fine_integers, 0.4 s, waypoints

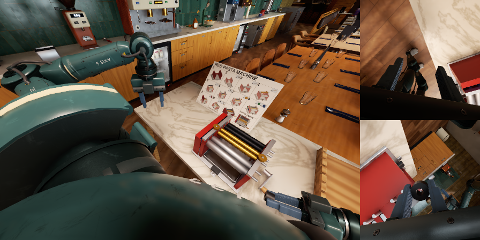R 346 -65 139, -31 87 -38, -87 -11 48, 29. L 260 423 262, 0 -1 -100, 82 -57 0, 60. Base. Head 48 46. Camera 83 60 572, 46 52 -72, 75 -66 0
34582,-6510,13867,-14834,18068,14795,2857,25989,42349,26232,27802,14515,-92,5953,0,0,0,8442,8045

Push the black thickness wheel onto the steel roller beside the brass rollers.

37514,-6460,11689,-7960,22160,20950,150,25983,42345,26233,27802,14515,-93,5953,0,-8,2,8417,8045
